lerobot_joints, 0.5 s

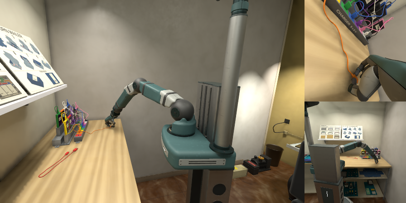R joints 50 68 64 6 -30, 532 -575 -2, -14 -30 -94, 89 -45 1, 2, tips 18 34 106, 18 58 108, 7 44 68. Torso joints 650. Base. Camera 251 696 501, -6 -98 -20, -100 6 3
{"j1.pos": 50.3, "j2.pos": 67.6, "j3.pos": 64.5, "j4.pos": 6.2, "j5.pos": -29.8, "grip.pos": 2, "thumb_x.pos": 18.0, "thumb_y.pos": 33.9, "thumb_z.pos": 106.1, "index_x.pos": 18.4, "index_y.pos": 57.9, "index_z.pos": 107.6, "middle_x.pos": 6.5, "middle_y.pos": 43.7, "middle_z.pos": 67.8, "t1.pos": 649.6, "forward.pos": 0.0, "left.pos": 0.0, "turn_left.pos": 0.0}

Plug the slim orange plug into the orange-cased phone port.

{"j1.pos": 51.4, "j2.pos": 68.3, "j3.pos": 62.1, "j4.pos": 11.4, "j5.pos": -11.3, "grip.pos": 0, "thumb_x.pos": 18.3, "thumb_y.pos": 35.8, "thumb_z.pos": 105.4, "index_x.pos": 18.6, "index_y.pos": 55.6, "index_z.pos": 107.3, "middle_x.pos": 6.5, "middle_y.pos": 43.9, "middle_z.pos": 67.3, "t1.pos": 649.5, "forward.pos": 0.0, "left.pos": 0.0, "turn_left.pos": 0.0}
